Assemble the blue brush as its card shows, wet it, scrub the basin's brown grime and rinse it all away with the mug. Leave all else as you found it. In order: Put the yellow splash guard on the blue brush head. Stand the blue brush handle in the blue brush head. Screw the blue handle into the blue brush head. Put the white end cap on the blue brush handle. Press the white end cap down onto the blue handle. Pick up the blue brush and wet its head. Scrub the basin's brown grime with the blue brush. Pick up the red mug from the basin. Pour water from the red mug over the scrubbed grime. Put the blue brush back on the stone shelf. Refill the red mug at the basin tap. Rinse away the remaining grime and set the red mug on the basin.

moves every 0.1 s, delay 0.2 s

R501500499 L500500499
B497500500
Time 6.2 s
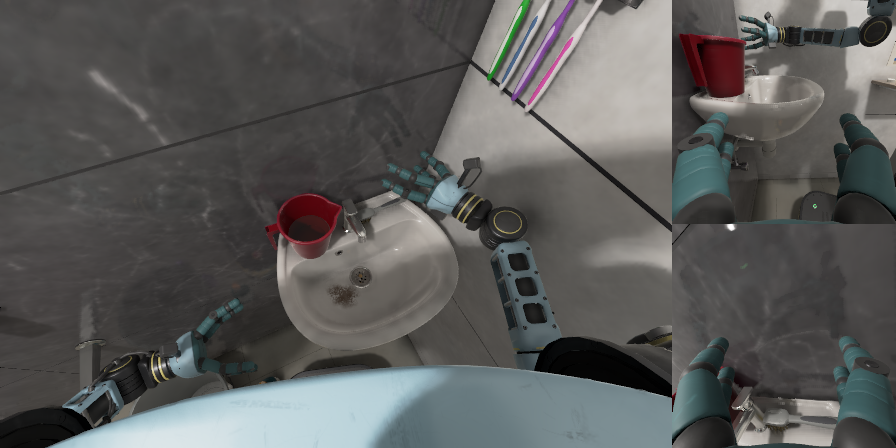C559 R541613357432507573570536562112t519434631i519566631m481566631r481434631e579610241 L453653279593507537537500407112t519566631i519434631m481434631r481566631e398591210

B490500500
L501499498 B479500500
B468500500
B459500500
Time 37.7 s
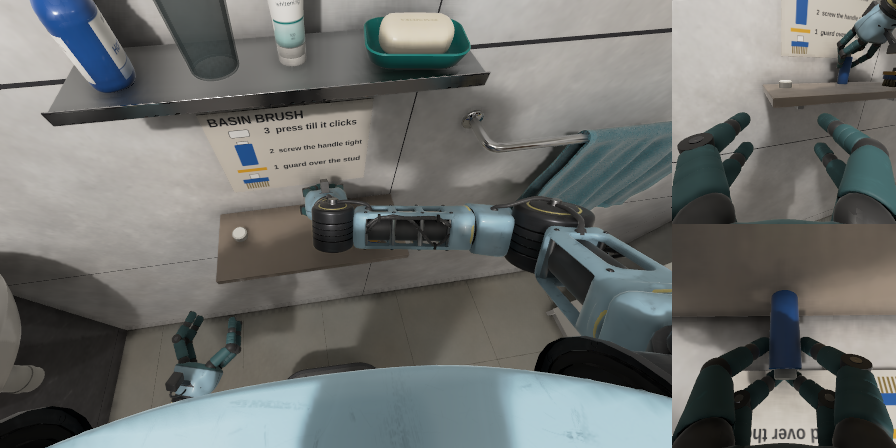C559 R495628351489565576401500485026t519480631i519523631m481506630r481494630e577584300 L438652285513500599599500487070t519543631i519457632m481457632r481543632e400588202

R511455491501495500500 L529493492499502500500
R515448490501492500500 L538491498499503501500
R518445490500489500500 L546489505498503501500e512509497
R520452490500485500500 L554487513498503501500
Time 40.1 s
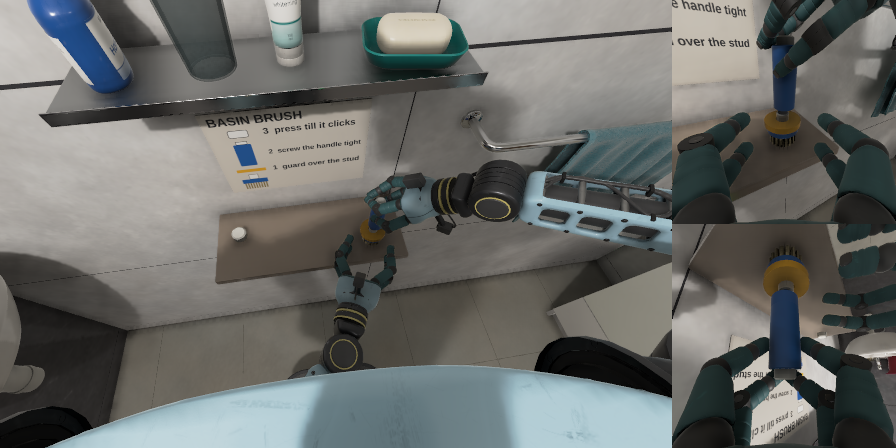C559 R522612334432564535455501411026t519480631i519522631m481506630r481494630e621555275 L519632318528512595596500472070t519543631i519457632m481457632r481543632e456607208

hold
R498499498 L497500499
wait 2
L499499499
R499500499
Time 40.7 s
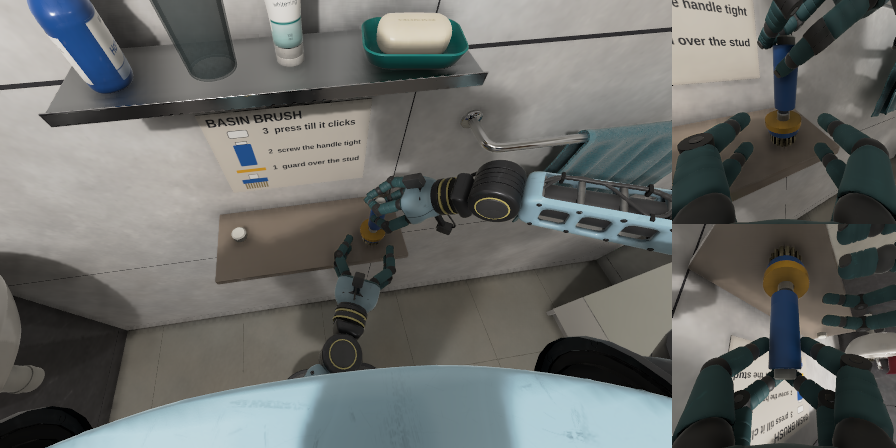C559 R522613334432564535455501411026t519480631i519522631m481506630r481494630e621556275 L519632318528512595596500472070t519543631i519457632m481457632r481543632e455607208

hold
L500500502
L502502510
L505504518e505505520
L507504524e505507527
L508504526e503508531
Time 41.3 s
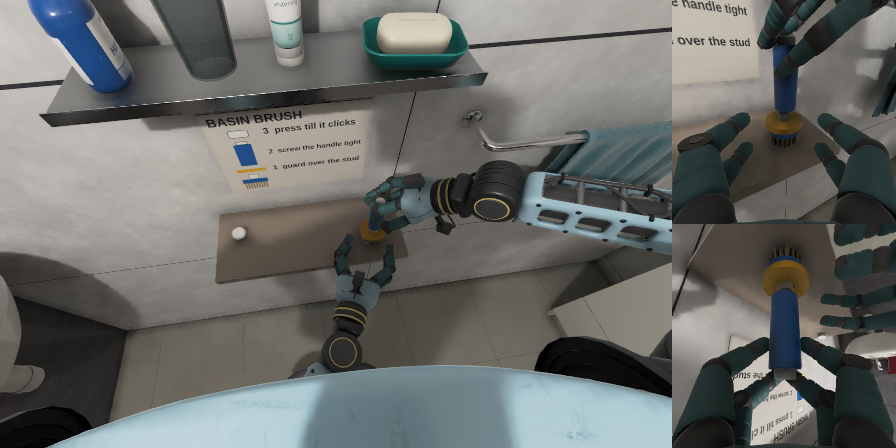C559 R522613334432564535455501411026t519480631i519522631m481506630r481494630e621556275 L519633319528512595596500472070t519543631i519457632m481457632r481543632e456607209

L507503526e502507531
L506503522e501505528
L503501514e501503518
hold
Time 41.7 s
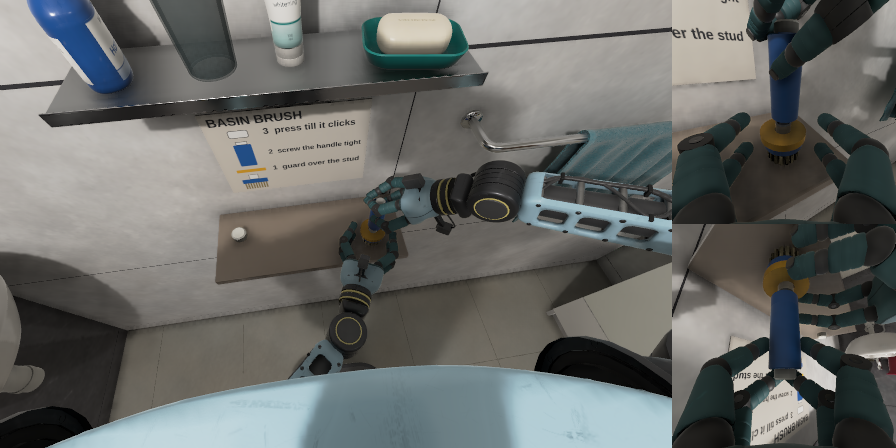C559 R522613334432564535455501411026t519480631i519522631m481506630r481494630e621556275 L522634328528512595596500472070t519543631i519457632m481457632r481543632e457610220

hold
hold
hold
Lm500503500r500497500
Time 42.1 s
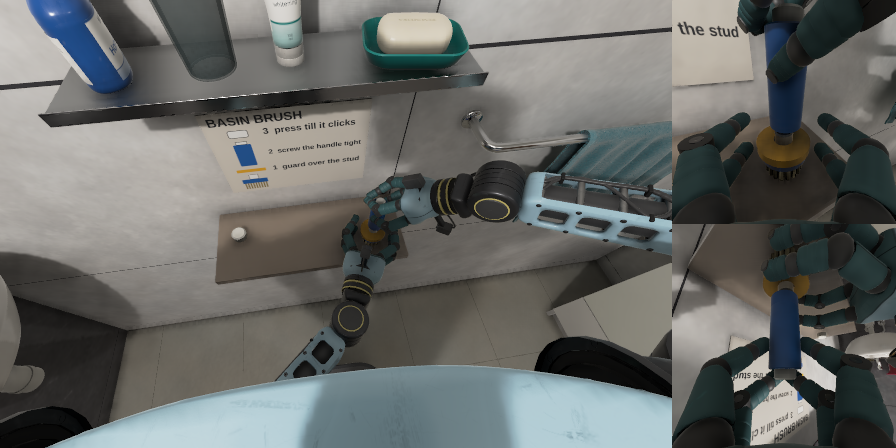C559 R522613334432564535455501411026t519480631i519522631m481506630r481494630e621556275 L523635332528512595596500472070t519543631i519457632m481457632r481543632e457611224

Lm500517500r500483500
Lm500515501r500485501
Lm500518498r500482498
Lm500503499r500482497
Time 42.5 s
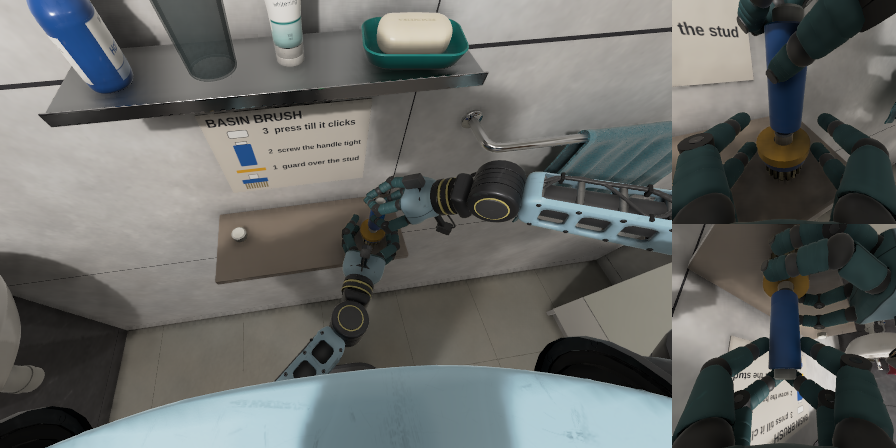C559 R522613334432564535455501411026t519480631i519522631m481506630r481494630e621556275 L523635332528512595596500472070t519543631i519457632m481465632r481535632e457611224

Lm500513500
Lm500515500
Lm500518499r500488498
hold
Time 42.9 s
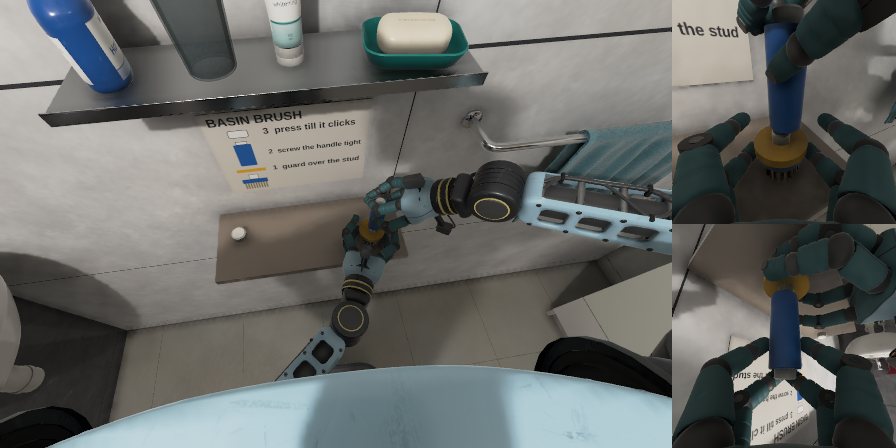C559 R522613334432564535455501411026t519480631i519522631m481506630r481494630e621556275 L523635332528512595596500472070t519543631i519457632m481466633r481528632e457611224

Lr500488497
Lr500487497
R499499499
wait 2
R498501499
R497503500499500501500
R497504500
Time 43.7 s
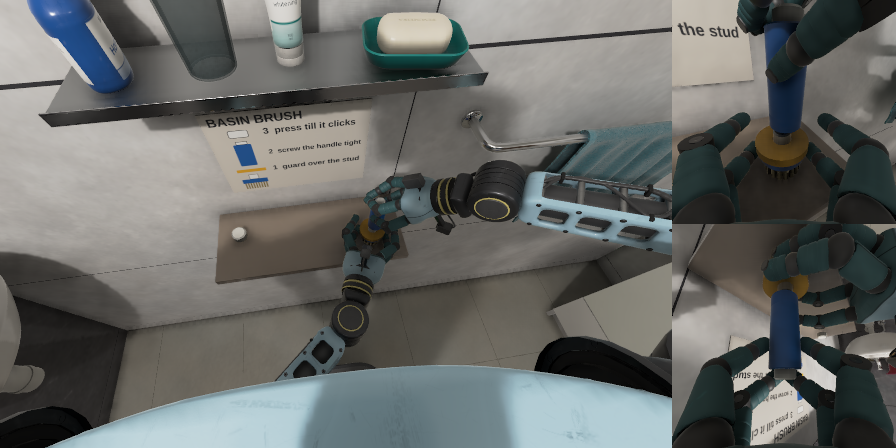C559 R522613334432564535455501411026t519480631i519522631m481506630r481494630e621556275 L523635332528512595596500472070t519543631i519457632m481467634r481529632e457611224

R498503499
R499503498
R499503498
R499503499
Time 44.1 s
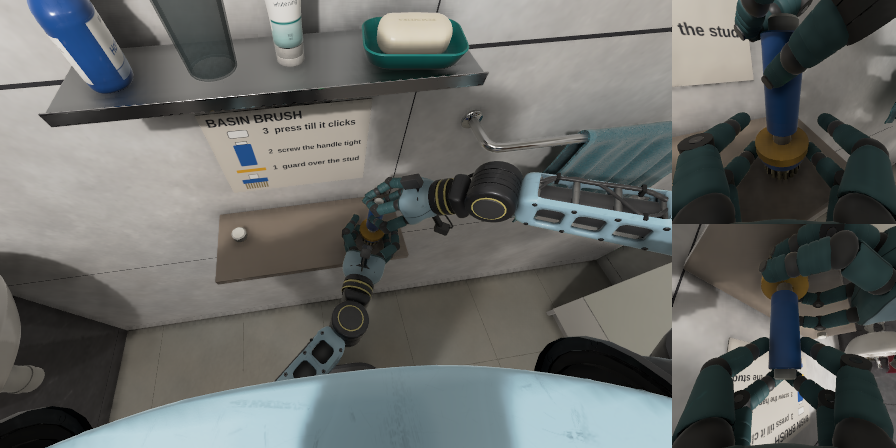C559 R521614334431564534455500411026t519480631i519522631m481506630r481494630e621556276 L523635332528512595596500472070t519543631i519457632m481467634r481529632e457611224

R499503499
R499503499
R499503499
R499503499
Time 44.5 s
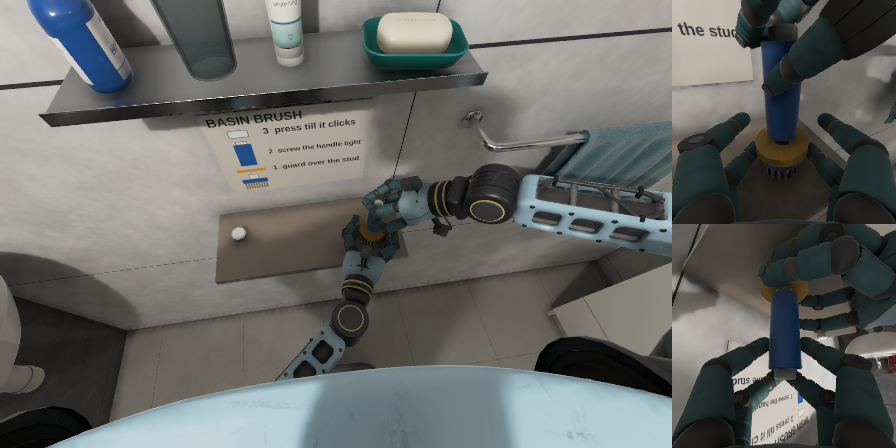C559 R521615334431564534455500411026t519480631i519522631m481506630r481494630e620557276 L523635332528512595596500472070t519543631i519457632m481467634r481529632e457611224

R499503499
R499503498
R499499499
R499499499
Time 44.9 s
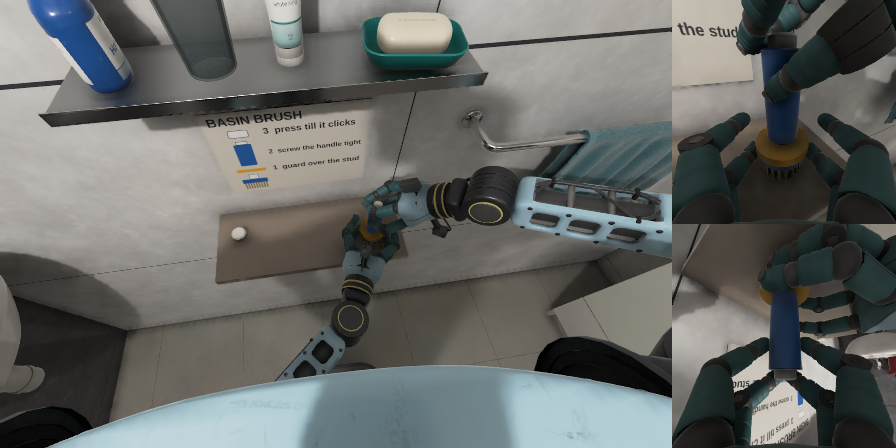C559 R521616334431564534455500411026t518480631i519522631m481506630r481494630e620557276 L523635332528512595596500472070t519543631i519457632m481467634r481529632e457611224

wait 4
Rt500509497i500485495m500488494r500512494
Rt500504499i500494498m500495498r500505498
Rt500499500i500501500m500501500r500499500
Rt500497500i500503500m500503500r500497500
Rt500495500i500504500m500505500r500495500
Rt500490500i500510500m500518500r500482500
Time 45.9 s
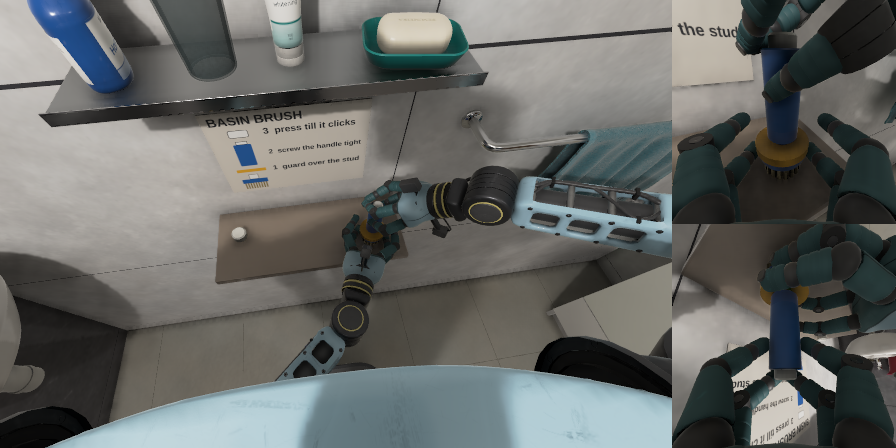C559 R521616334431564534455500411028t518479631i519523631m481506630r481494630e620557276 L523635332528512595596500472070t519543631i519457632m481467634r481529632e457611224

Rt500494500i500507500m500518501r500482501
Rt500499500i500501500
Ri500496500
Rt500502500m500503500r500497500
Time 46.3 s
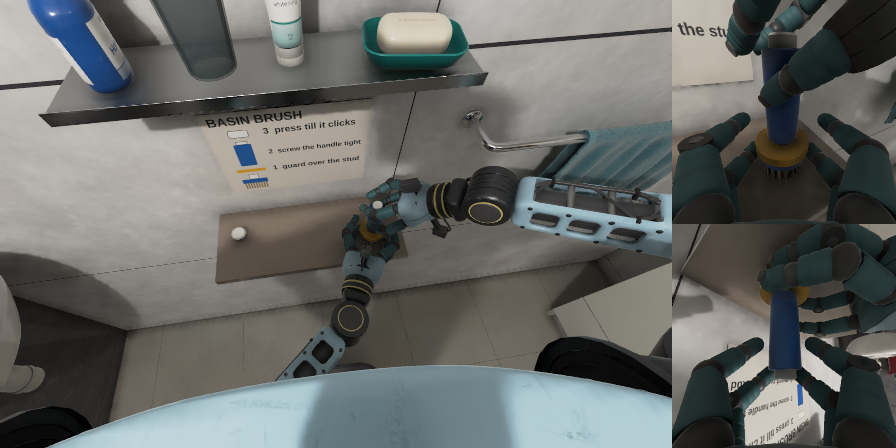C559 R521616334431564534455500411044t518471631i519531631m481520631r481480631e620557276 L523635332528512595596500472070t519543631i519457632m481467634r481529632e457611224

hold
hold
hold
R499500499499496497500
R499501499498491494500
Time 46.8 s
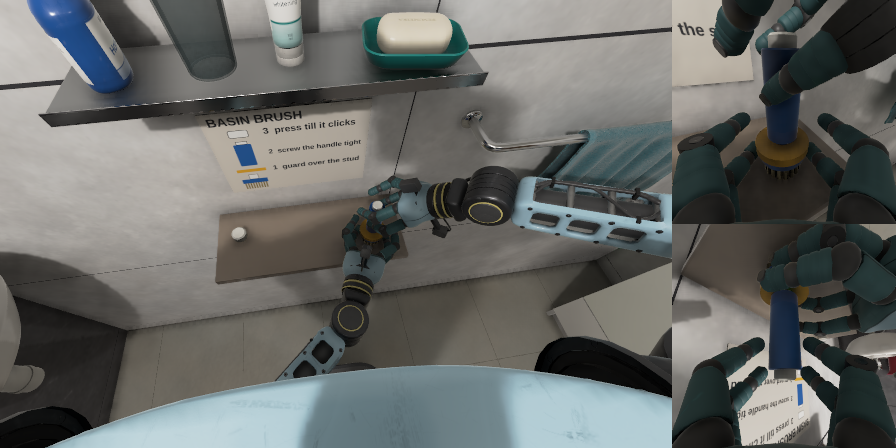C559 R521616334431564534455500411039t518473631i519527631m481527631r481473631e620557276 L523635332528512595596500472070t519543631i519457632m481467634r481529632e457611224

R499502499496485489500
R498503499495479484500
R497503499495472479500
R497503498496467475500
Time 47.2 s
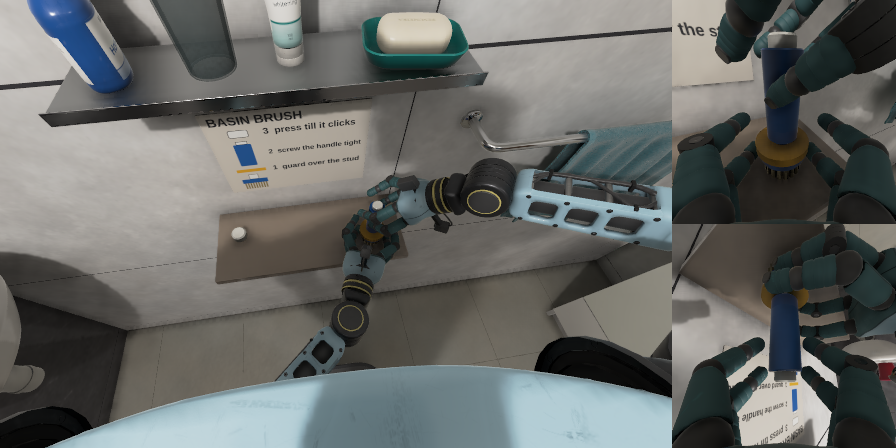C559 R521617334433569527463500407038t518473631i519527631m481527631r481473631e619557279 L523635332528512595596500472070t519543631i519457632m481467634r481529632e457611224

R498502498498464473500
R499502498501463471500
R500502498505463471500e462493538
R500503499508464471500
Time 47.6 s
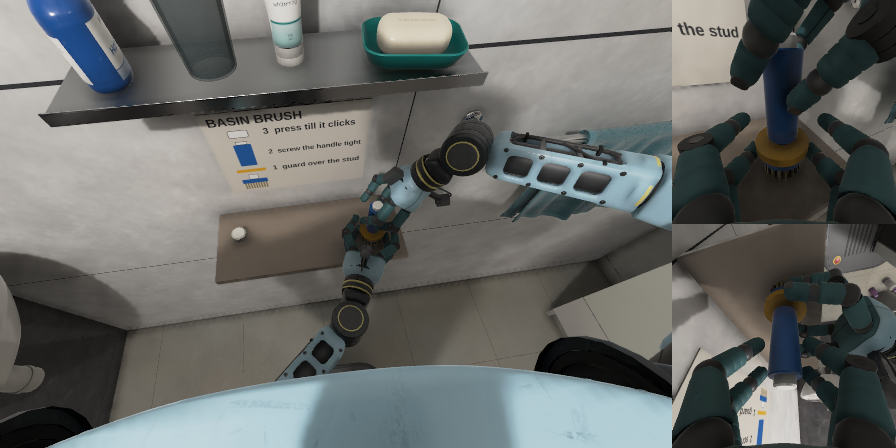C559 R521619333449586501499501400038t518473631i519527631m481527631r481473631e611557290 L523635332528512595596500472070t519543631i519457632m481467634r481529632e457611224

R501502499512463473500
R501502500513463475500
R501501500512463483500
R500501500507465491500
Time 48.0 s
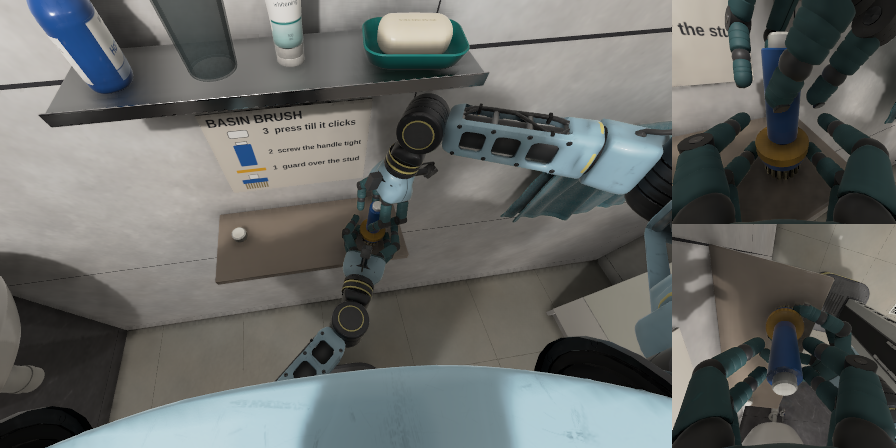C559 R522620333483598493543501410038t518473631i519527631m481527631r481473631e599555302 L523635331528512595596500472070t519543631i519457632m481467634r481529632e457611224

R500500499503470497500e494495504
R499500499501477499500
R499500499501486500500
hold
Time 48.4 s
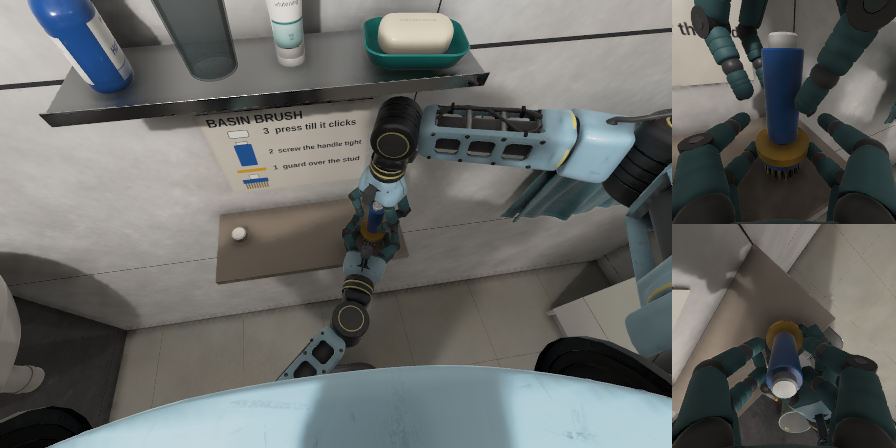C559 R523621333499600500577500436038t518473631i519527631m481527631r481473631e594553306 L523635332528512595596500472070t519543631i519457632m481468634r481529632e457611224

R499499499500498500500
hold
hold
Rt500503500i500497500m500496500r500504500
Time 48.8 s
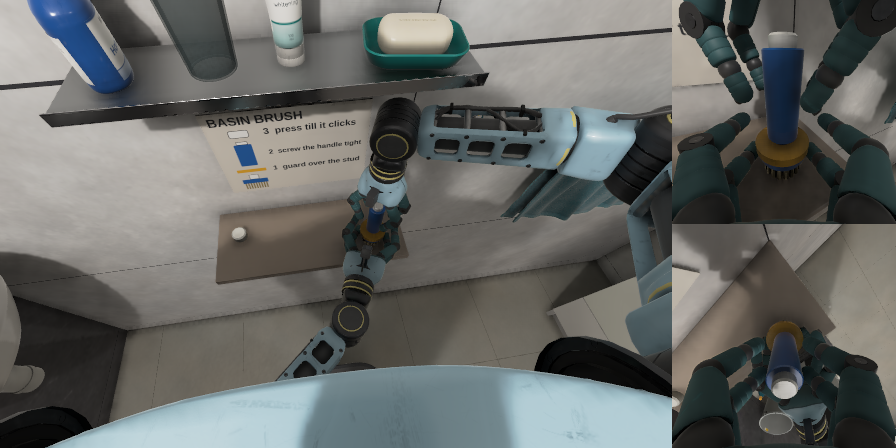C559 R523621333499600500584501446038t518473631i519527631m481527631r481473631e594552306 L523635332528512595596500472070t519543631i519457632m481468634r481529632e457611224

Rt500505500i500496500m500495500r500505500
Rt500505500i500496500m500495500r500505500
Rt500505500i500496500m500495500r500505500
Rt500505500i500496500m500495500r500505500
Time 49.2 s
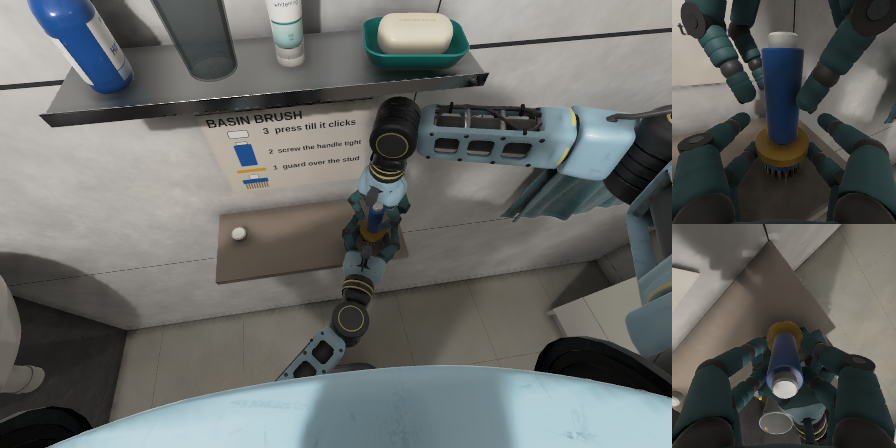C559 R523621333499600500584501446032t518476631i519524631m481523631r481477631e593552306 L523635332528512595596500472070t519543631i519457632m481468634r481529632e457611224

Rt500505500i500496500m500495500r500505500
Rt500505500i500496500m500495500r500505500
Rt500505500i500496500m500495500r500505500
Rt500505500i500496500m500495500r500505500
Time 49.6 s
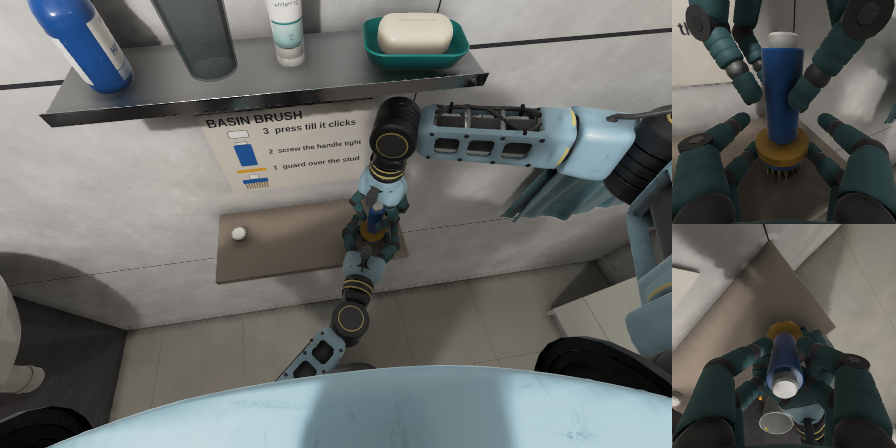C559 R523621333499600500584501446022t518482631i519520631m481518631r481482631e593552306 L523635332528512595596500472070t519543631i519457632m481468634r481529632e457611224

Rt500505500i500496500m500495500r500505500
Rt500505500i500496500m500500499r500505500
Rt501500500i500496501r500500499
Ri500499500m500500499r500499499
Rt500505498i500495498m500491497r500508497
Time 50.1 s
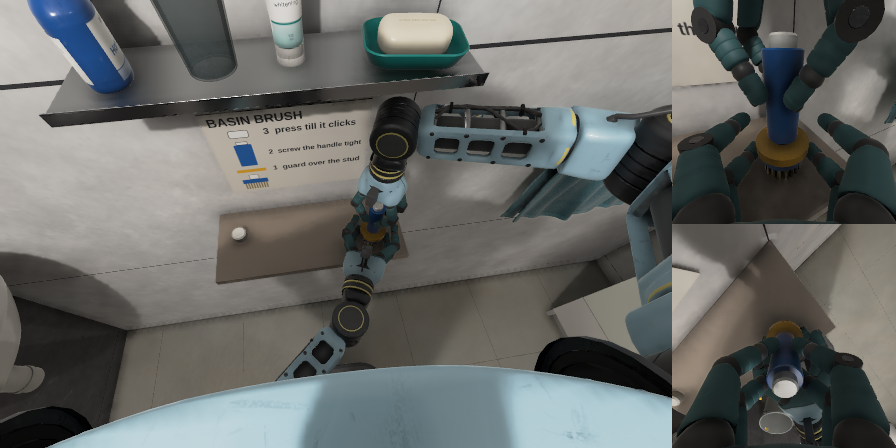C559 R523621333499600500584501446010t519489631i519514631m481516631r481487632e593552306 L523635332528512595596500472070t519543631i519457632m481468634r481529632e457611224

Rt499510496i500488494m500484494r500516494
Rt499512495i500485493m500481493r500519492
hold
Rm500483493
Ri500486494r500517493
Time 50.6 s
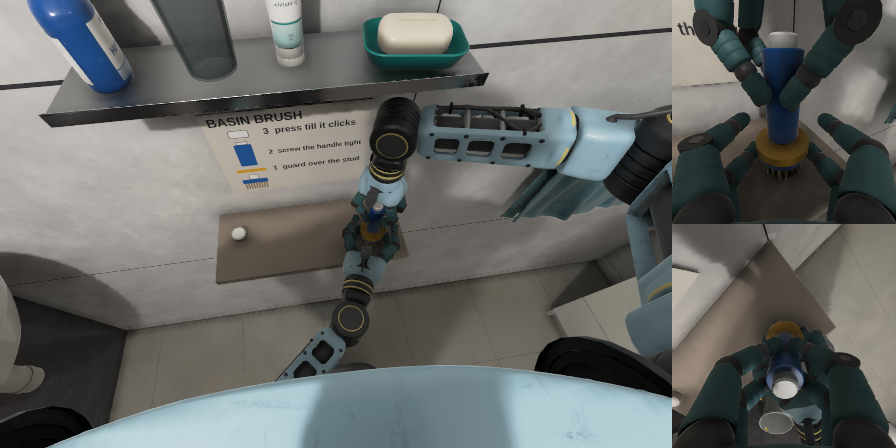C559 R523621333499600500584501446004t519492630i519511630m481512630r481490630e593553306 L523635331528512595596500472070t519543631i519457632m481468634r481529632e457611224

Rm500483492r500517492
Rt500510496m500482492
Rt500510495i500485493r500518491
hold
Rt499510495i500484493m500482491
R500499499501501500500
R500499499500513500500
R499499499500529500500
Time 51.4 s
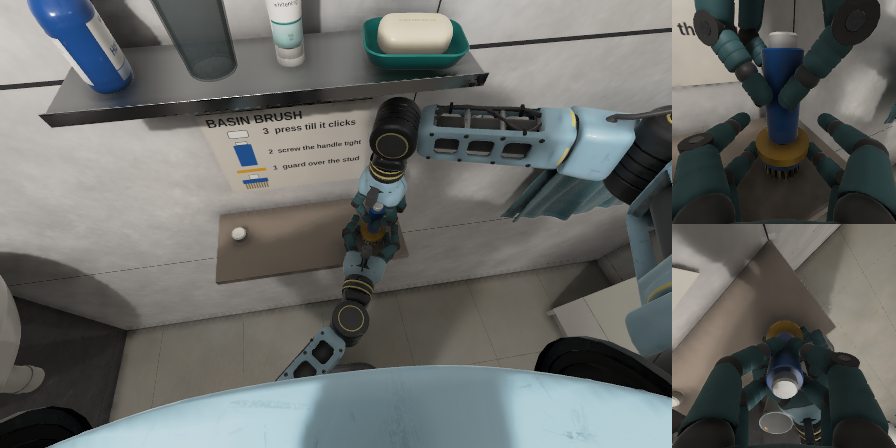C559 R523621333499600500584501446002t519492630i519511630m481511630r481490630e593553306 L523635332528512595596500472070t519543631i519457632m481468634r481529632e457611224

R499499499500546500500
R499499498500557499500
R499499498500564499500e500501500
R499499499500566500500
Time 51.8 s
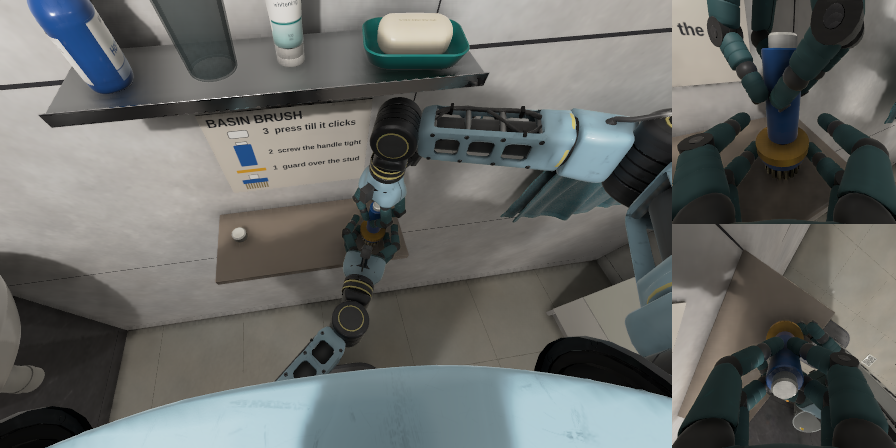C559 R523621333499600500559501419002t519492630i519511630m481511630r481490630e594553305 L523635332528512595596500471070t519543631i519457632m481468634r481529632e457611224

R499499499500567500500
R499499499499567500500
R499499499499568500500
R499499499499568500500e499503500
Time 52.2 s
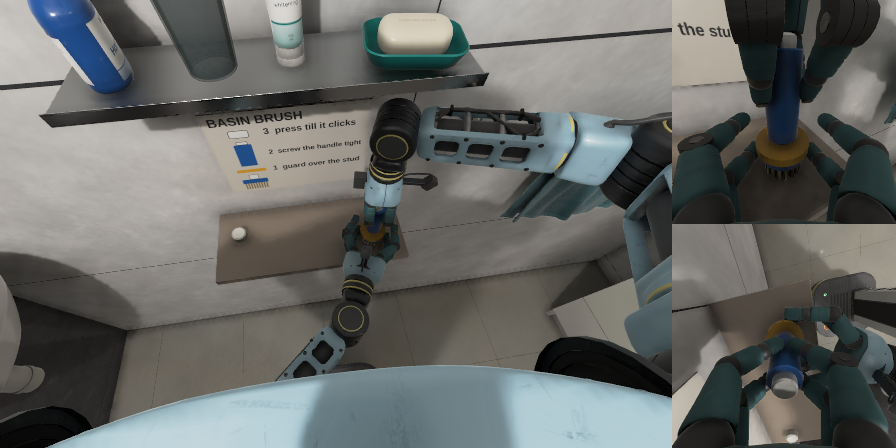C559 R523621333499600500483500401002t519492630i519511630m481511630r481490630e594554305 L523635331528512595596500472070t519543631i519457632m481468634r481529632e457611224

R499499499500568500500
R499499499500567500500
R499499499500567500500
R499499499500567500500
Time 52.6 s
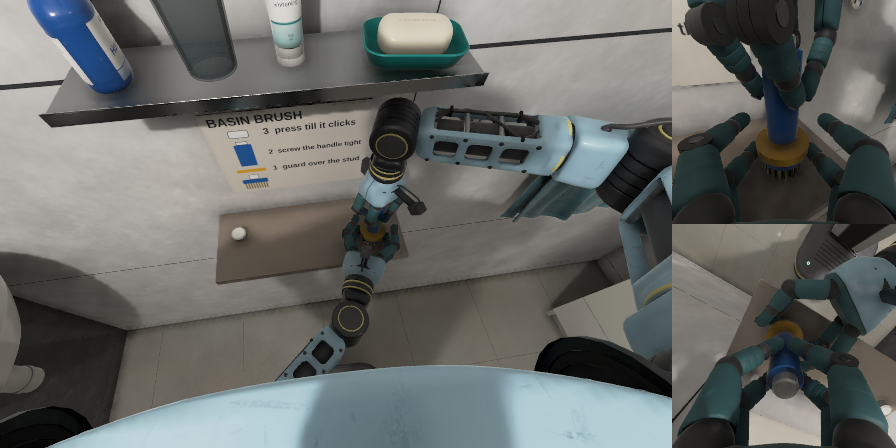C559 R523621333499600500416500445002t519492630i519511630m481511630r481490630e594556305 L523635332528512595596500472070t519543631i519457632m481468634r481529632e457611224

R499499499500568500500e500504499
R499499499500568500500
R499499499500567500500
R499499499500567501500
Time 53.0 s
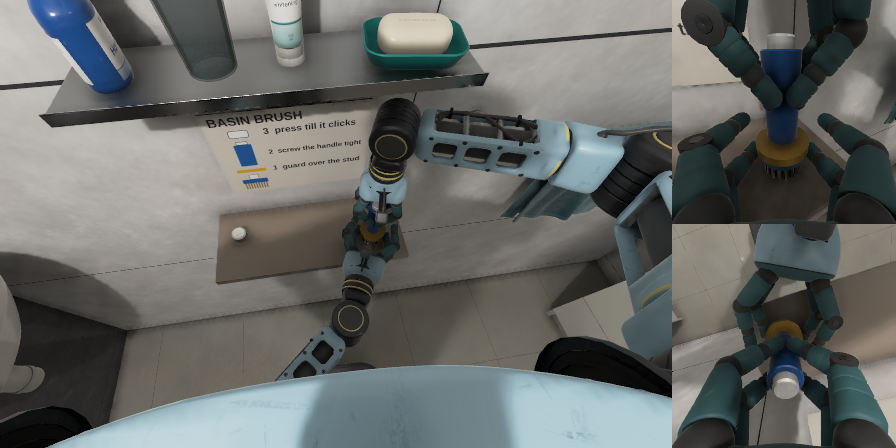C559 R523621333500600500403500523002t519492630i519511630m481511630r481490630e594558304 L523635332528512595596500472070t519543631i519457632m481468634r481529632e457611224

R499499498500567501500e500504499
R499499499500568501500
R499499499500568500500
R499499499500568500500
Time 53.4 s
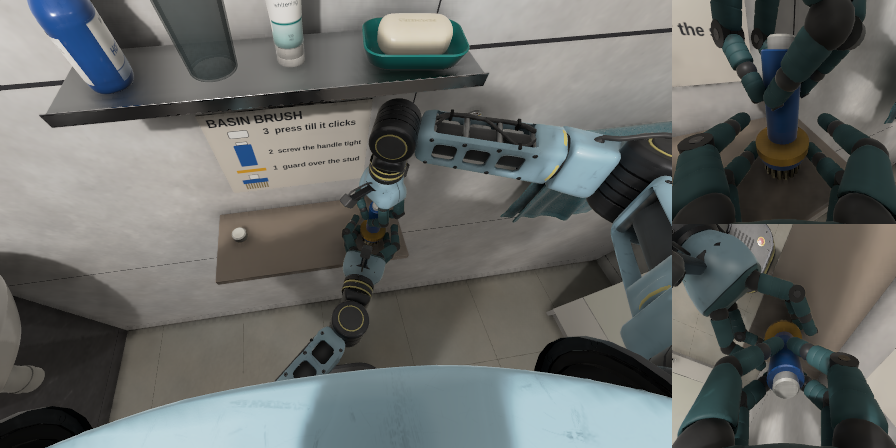C559 R523621333500600500450499587002t519492630i519511630m481511630r481491630e594560304 L523635332528512595596500471070t519543631i519457632m481468634r481529632e457611224

R499499499500567500500
R499499499500567501500e500505498
R499499499500562501500
R499499499500554500500
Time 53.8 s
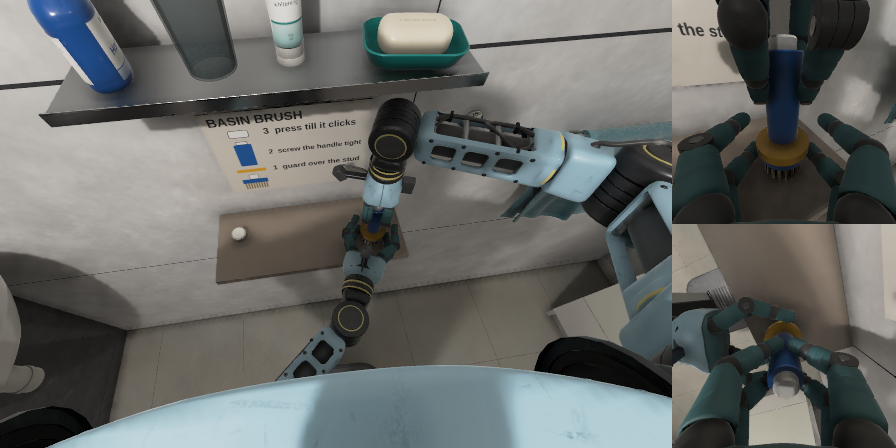C559 R523621333500600500529500596002t519492630i519511630m481511630r481491630e593562303 L523635332528512595596500471070t519543631i519457632m481468634r481529632e457611224

R499499499500537500500
R499499499500520500500
hold
hold
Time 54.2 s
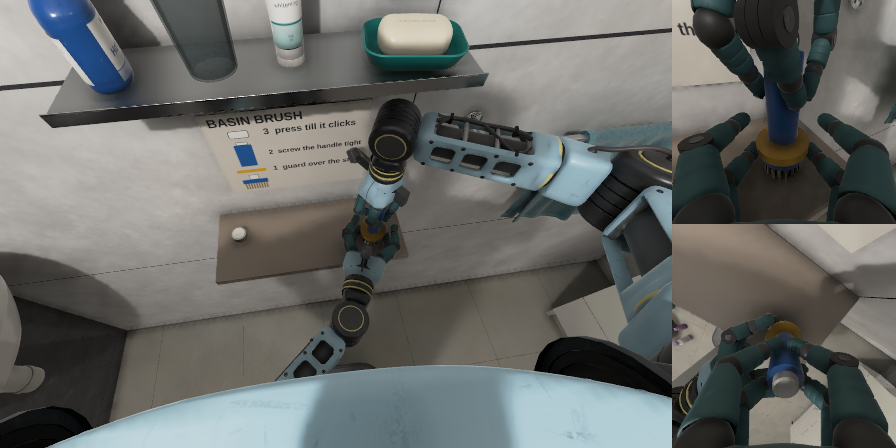C559 R523621333499600500577501563002t519492630i519511630m481511630r481491630e593564303 L523635332528512595596500471070t519543631i519457632m481468634r481529632e457611224

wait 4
R499498499
hold
hold
Rt499509496i500486493m500483492r500517492
Rt499502499i500493497m500491496r500508496
Rt499494501i500503500m500502500r500497500
Rt499490501i500507501m500507501r500491501
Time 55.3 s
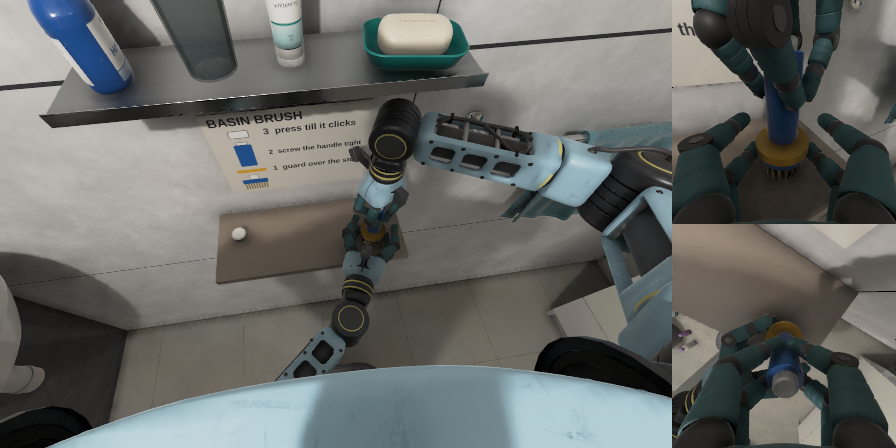C559 R523621333499600500579501561003t519492630i519511630m481511630r481491630e593565303 L523635332528512595596500472070t519543631i519457632m481468634r481529632e457611224

Rt499490501i500508501m500507501r500491501
Rt499492501i500507501m500507501r500492501
Rt500497500i500503500m500503500r500496500
Rt501500500m500501500r500499500
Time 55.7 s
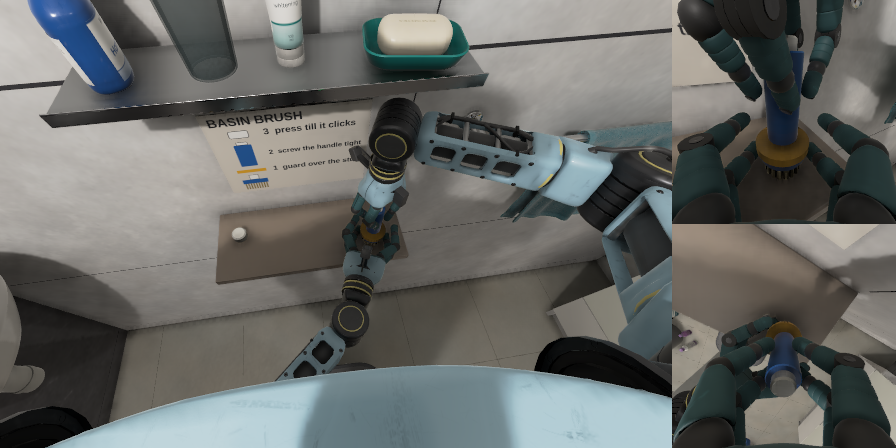C559 R523621333499600500579501561019t518482631i519517631m481517631r481482631e593565303 L523635331528512595596500472070t519543631i519457632m481468634r481529632e457611224

Rt500501500r500501500
Rt500501500i500499500
R500500499500494500500
R499500499500479500500
R499499499501462500500
R499499499501448500500e500492503
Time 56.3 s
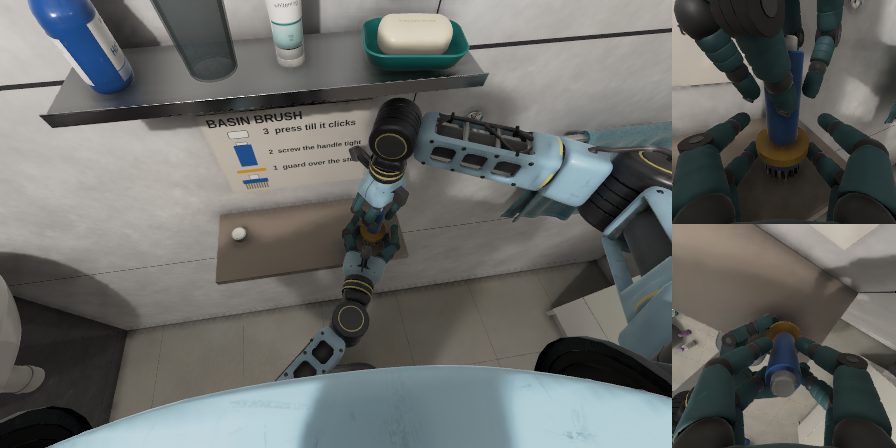C559 R523621333499600500578501562021t519481631i519519631m481519631r481481631e593565303 L523635332528512595596500472070t519543631i519457632m481468634r481529632e457611224

R499499499501439500500
R500499499501435500500
R499499499500433500500
R500499499500433499500
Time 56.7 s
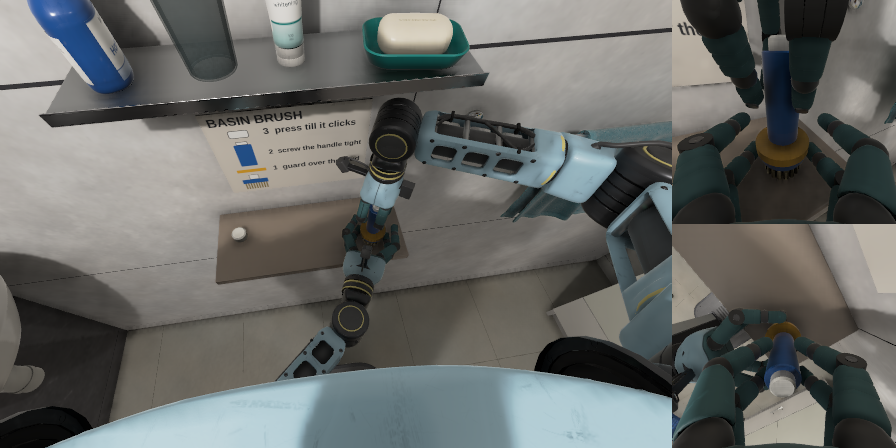C559 R523621333499600500534500594021t519481631i519518631m481519631r481481631e594562303 L523635332528512595596500472070t519543631i519457632m481468634r481529632e457611224

R499499499501433499500e498493503
R499499499501432500500
R499500499500432500500
R499499499500433500500
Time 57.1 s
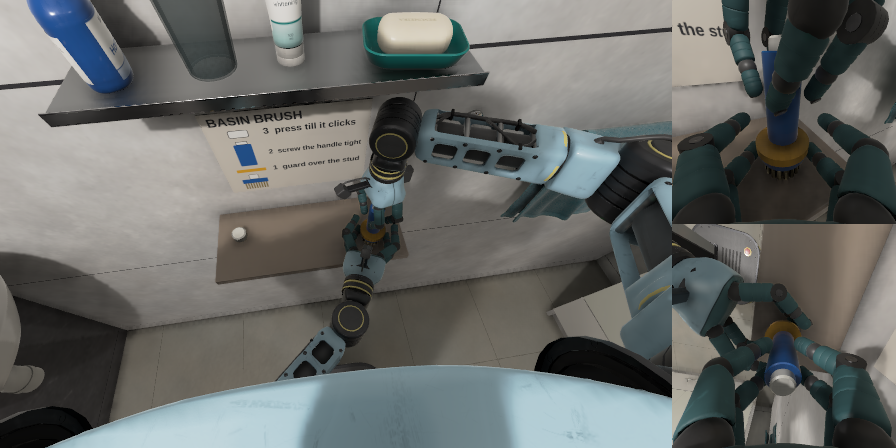C559 R523621333499600500456499590021t519481631i519518631m481519631r481481631e594560304 L523635332528512595596500472070t519543631i519457632m481468634r481529632e457611224

R499499499500433500500e499494502
R499500499501433500500
R500500499501432500500
R500499499501432500500
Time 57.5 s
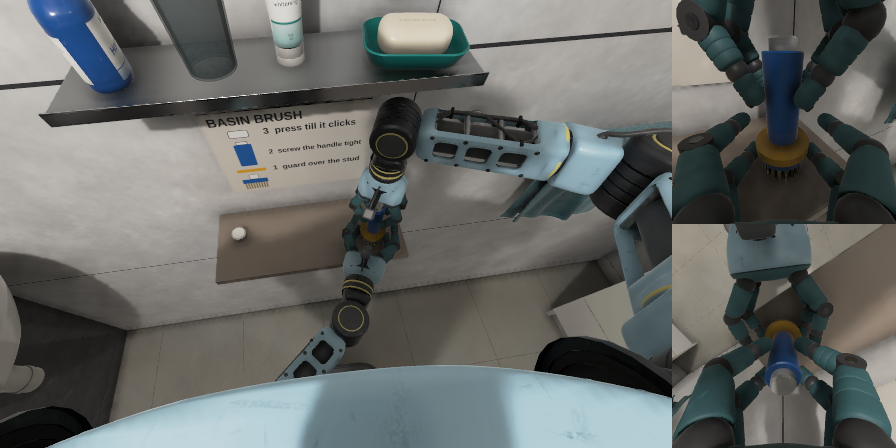C559 R523621333499600500404499529021t519481631i519518631m481519631r481481631e594559304 L523635332528512595596500472070t519543631i519457632m481468634r481529632e457611224

R499499499501433499500e499494502
R499499499501433499500
R499499499501433499500
R499499499500432500500
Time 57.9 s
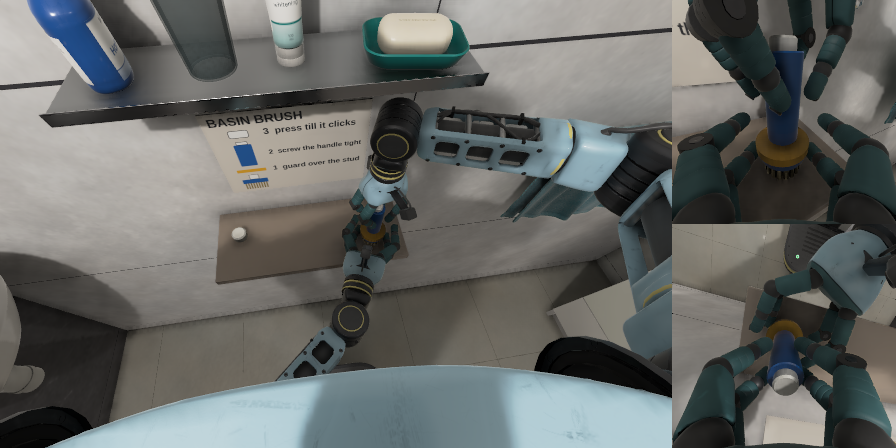C559 R523621333499600500413499450021t519481631i519518631m481519631r481481631e594557305 L523635332528512595596500472070t519543631i519457632m481468634r481529632e457611224

R499500498500432500500e499493502
R499500499500433500500
R499499499501433500500
R499499499501433500500
